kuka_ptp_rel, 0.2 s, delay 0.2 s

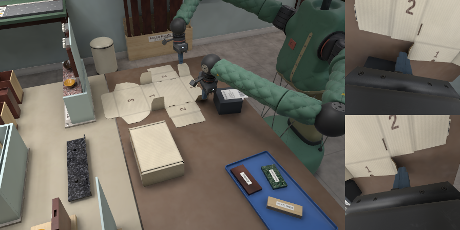R joints 113 48 -115 107 110 -69 50, 756 -199 61, -1 22 -97, 4 -97 -22, 0. L joints 93 47 -88 109 98 -81 64, 743 138 60, 1 -22 -97, 4 -97 22, 0. Torso joints 453. Base. Camera 1163 1108 845, -19 -73 -65, -96 28 -2

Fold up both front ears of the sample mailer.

R: PTP_REL {A1 0.01, A2 -2.31, A3 -0.29, A4 0.13, A5 -0.03, A6 1.35, A7 2.06}
L: PTP_REL {A1 0.00, A2 -2.43, A3 -0.34, A4 -0.62, A5 -0.37, A6 0.62, A7 1.78}
L: GRIP(0.3)
